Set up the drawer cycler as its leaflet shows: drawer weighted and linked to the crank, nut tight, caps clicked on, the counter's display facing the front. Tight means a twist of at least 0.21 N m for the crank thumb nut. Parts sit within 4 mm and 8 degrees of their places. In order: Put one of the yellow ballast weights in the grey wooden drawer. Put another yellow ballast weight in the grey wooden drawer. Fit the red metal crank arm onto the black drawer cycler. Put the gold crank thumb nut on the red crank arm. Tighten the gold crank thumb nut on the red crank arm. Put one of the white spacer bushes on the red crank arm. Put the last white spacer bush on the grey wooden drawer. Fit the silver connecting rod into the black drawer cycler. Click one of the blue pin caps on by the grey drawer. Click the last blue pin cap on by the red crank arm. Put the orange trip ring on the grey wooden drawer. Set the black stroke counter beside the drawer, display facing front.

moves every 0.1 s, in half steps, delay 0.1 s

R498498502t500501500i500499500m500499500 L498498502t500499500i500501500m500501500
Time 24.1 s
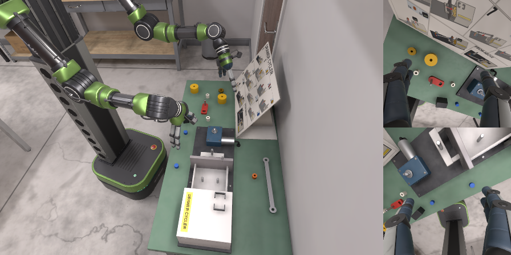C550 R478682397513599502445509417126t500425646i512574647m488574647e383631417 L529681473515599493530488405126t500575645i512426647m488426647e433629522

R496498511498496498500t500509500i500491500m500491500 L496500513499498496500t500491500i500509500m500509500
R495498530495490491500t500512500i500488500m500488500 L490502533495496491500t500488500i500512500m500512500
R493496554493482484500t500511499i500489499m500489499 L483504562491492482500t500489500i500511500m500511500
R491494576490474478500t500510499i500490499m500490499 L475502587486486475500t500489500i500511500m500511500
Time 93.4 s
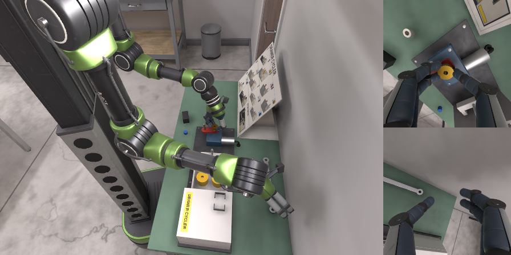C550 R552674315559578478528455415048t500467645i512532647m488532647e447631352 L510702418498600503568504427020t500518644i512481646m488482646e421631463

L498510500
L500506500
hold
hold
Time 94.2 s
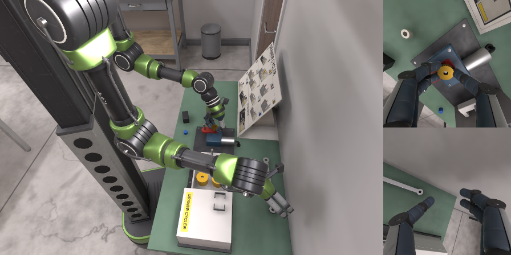C550 R552674315559578478528455415048t500467645i512532647m488532647e447631352 L510703418499600503564503423020t500518644i512481646m488482646e421631463

L496500499496614499500t500486495i500515494m500514495
L496500499498634500500i500514495m500513495
L496500499498642500500t500486495i500513495
L496500499498646502500
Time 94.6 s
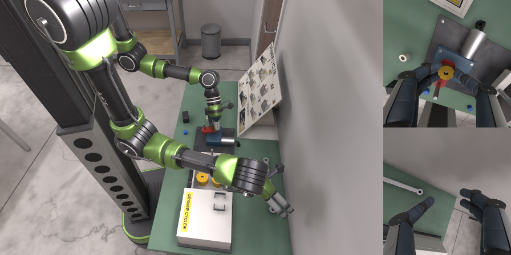C550 R552674315559578478528455415048t500467645i512532647m488532647e447631352 L509703418501600502509502400020t500519645i512482646m488482646e425631462

L496500499498646502500m500512496
L496500501498646502500
L496500501499640504500
L496500501499602504500
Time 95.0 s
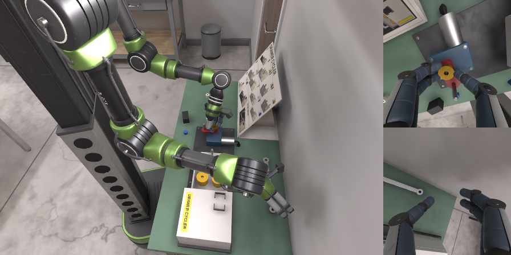C550 R552674315559578478528455415048t500467645i512532647m488532647e447631352 L509703418502600501435502424020t500519645i512482646m488482646e437630458

hold
L496500499500524502500
hold
hold
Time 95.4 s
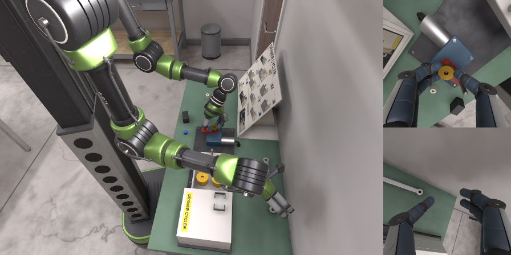C550 R552674315559578478528455415048t500467645i512532647m488532647e447631352 L509703418501600500413501450020t500519645i512482646m488482646e444628455

hold
L498500500500494500500t500493498i500507498m500506498
L498502500500480500500t500501500i500501500m500501500
L498502500500440500500t500502500i500499500m500499500
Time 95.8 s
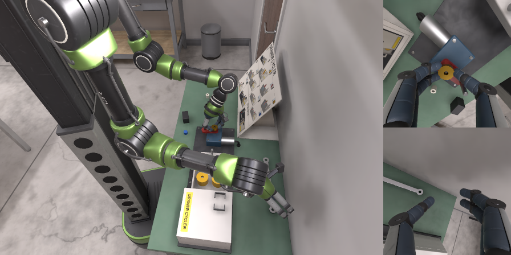C550 R552674315559578478528455415048t500467645i512532647m488532647e447631352 L509703418501600500414501449021t500519645i512481646m488482646e444628455

L498502498498398500500t500502500i500497500m500498500
L498500500498364500500t500503500i500496500m500497500
L498498500498348500500
L498498500498342500500
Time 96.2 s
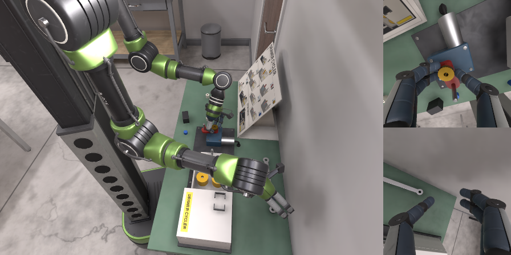C550 R552674315559578478528455415048t500467645i512532647m488532647e447631352 L509703418501600501452501412028t500523645i512478646m488478646e438630458

L500498500496342497500t500501500i500499500m500498500
L500498500496350497500t500501500i500499500
L502496500497358495500t500501500i500499500
L502496500497390495500t500501500
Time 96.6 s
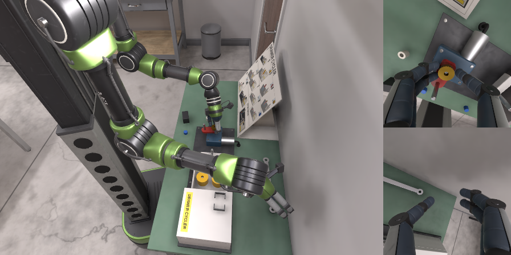C550 R552674315559578478528455415048t500467645i512532647m488532647e447631352 L509703418499600501535502406031t500524645i512477646m488476646e425631462

L502496498497432495500t500501500i500499500
hold
hold
hold
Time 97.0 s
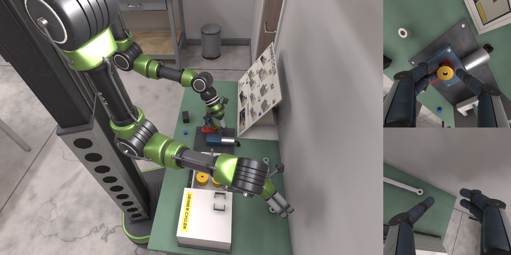C550 R552674315559578478528455415048t500467645i512532647m488532647e447631352 L510703418500600500568500427032t500525645i512476646m488476646e419631464

hold
L496496501500504500500t500495500i500504500m500505500
L494494501500510500500
L494494501500528500500t500495500i500504500
L496496501500550500500t500496500i500504500m500505500
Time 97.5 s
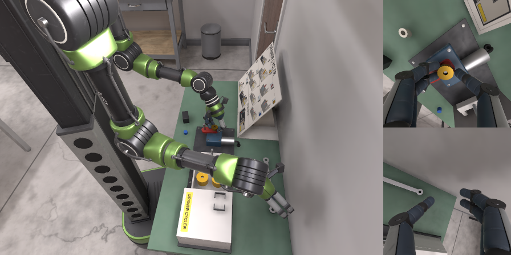C550 R552674315559578478528455415048t500467645i512532647m488532647e447631352 L510703418500600500567500426027t500522645i512478646m488479647e419631464

L496498499502582500500t500501500i500504500
L496498499502610500500t500492497i500505498m500505498
L496498499500630502500t500484493i500510496m500510496
L498498500498640502500t500480491i500513495m500511495
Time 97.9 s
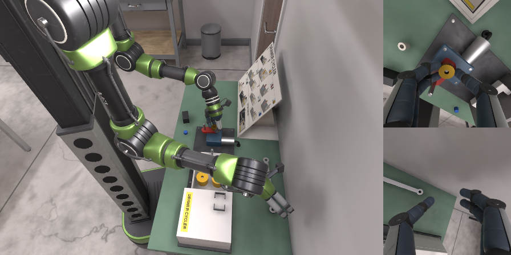C550 R552674315559578478528455415048t500467645i512532647m488532647e447631352 L509702418500600501535501406023t500521645i512480647m488482646e422631463

L498496500498644502500t500482493
L496496501498644502500t500482493i500514495m500512496
L496496501498644502500t500481493i500515495m500514495
L496496501500636502500
